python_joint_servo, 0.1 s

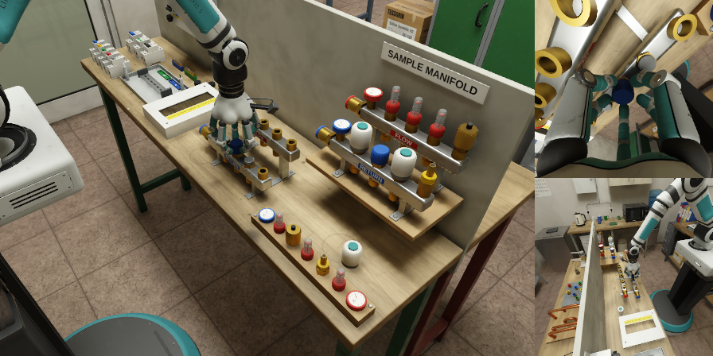R joints 3 36 112 0 32 -168, 546 -21 113, 0 0 -100, -97 25 0, 43, tips 0 -29 147, 27 -9 146, 17 24 147, -17 24 147, -28 -9 147. Torso joints 842. Base. Camera 93 -744 768, 45 59 -68, 78 -62 -2
arm.servo_j([0.048, 0.634, 1.957, 0.009, 0.550, -2.941])
arm.gripper.move(0.043)
arm.move_thumb(0.000, -0.029, 0.147)
arm.move_index(0.027, -0.009, 0.146)
arm.move_middle(0.017, 0.024, 0.147)
arm.move_ring(-0.017, 0.024, 0.147)
arm.move_little(-0.028, -0.009, 0.147)
torso.move(0.842)
base.move(0.000, 0.000, 0.000)

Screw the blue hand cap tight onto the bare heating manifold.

arm.servo_j([0.048, 0.635, 1.956, 0.008, 0.551, -2.934])
arm.gripper.move(0.032)
arm.move_thumb(0.000, -0.024, 0.147)
arm.move_index(0.023, -0.008, 0.147)
arm.move_middle(0.014, 0.019, 0.147)
arm.move_ring(-0.014, 0.019, 0.147)
arm.move_little(-0.023, -0.007, 0.147)
